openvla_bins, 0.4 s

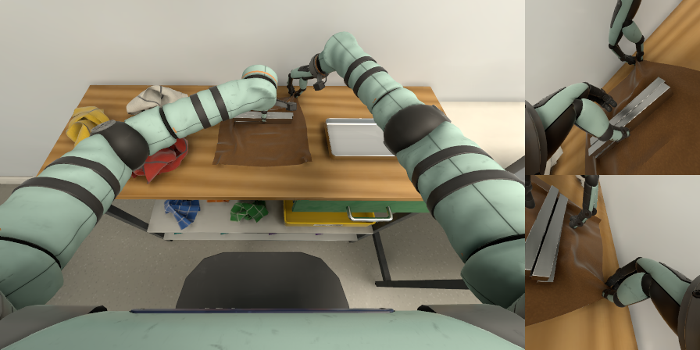R 110 -272 689, -2 46 89, -77 -57 28, 0, tips 14 35 103, 18 47 105, 4 48 104. L 4 -195 629, 0 41 91, 1 91 -41, 42, tips 13 -12 105, 17 -66 105, 3 -67 105. Base. Head 0 55. Camera 1355, 0 -47 -88

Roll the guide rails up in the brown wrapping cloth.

128 128 128 128 128 128 0 128 128 128 128 128 128 128 128 128 123 120 117 128 134 140 136 128 128 128 128 128 128 128 128 128 128 128 128 128 128
